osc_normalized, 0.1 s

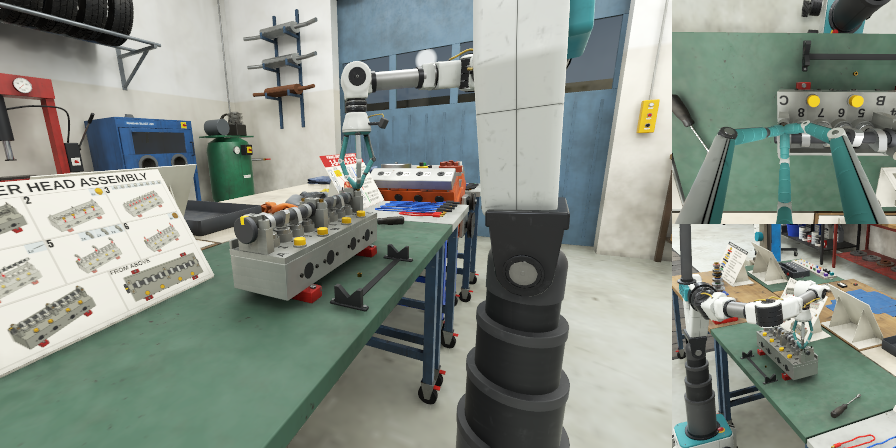R 453 -319 971, 0 0 -100, 44 90 0, 0, tips 0 -5 197, 6 3 198, -4 4 198. Base. Camera -12 522 1083, 53 -82 -23, -84 -54 -4

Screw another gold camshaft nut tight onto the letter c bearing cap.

[0.001, -0.002, 0.000, -0.005, -0.002, -0.005, 0.84, 0.000, 0.000, 0.000, 0.000, 0.000, 0.000, 0.000, 0.000, 0.000, 0.000, 0.000, 0.000]
